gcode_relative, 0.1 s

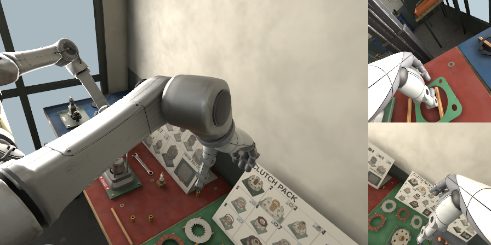R 473 -512 1374, 0 0 -100, 100 0 0, 104, tips 9 -10 133, 25 112 135, 7 113 135, -11 113 131. L 398 236 853, -2 -1 -100, 99 17 -3, 10, tips 17 -32 122, 18 -70 123, 7 -47 80, -11 -44 71. Base. Camera 155 -748 1757, 53 62 -58, 80 -59 11

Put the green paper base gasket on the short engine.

T2 G91 G1 X0.0 Y0.0 Z0.5 A0.0 B0.0 C0.0 S13.9
